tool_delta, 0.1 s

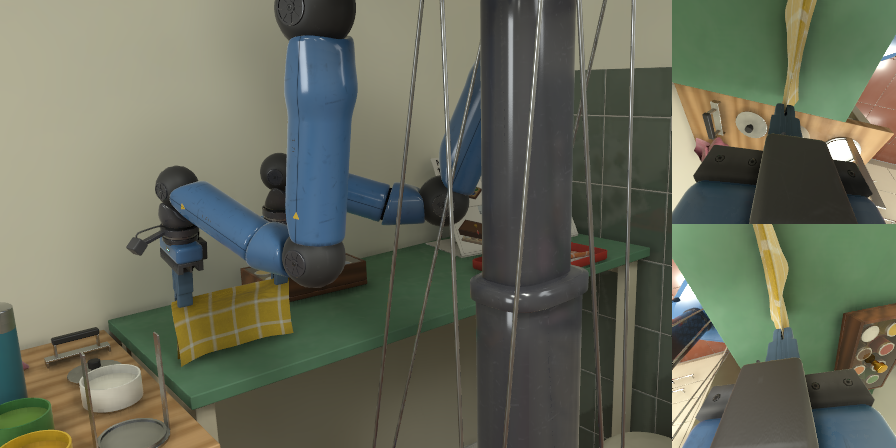R -139 412 1344, -8 99 13, -54 -15 83, 2. L -312 411 1232, -8 99 14, 54 16 -83, 2. Base. Camera 537, -1 22 97, 100 6 0

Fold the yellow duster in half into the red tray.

R493504476494500500499 L508497477505500500498 B500500500
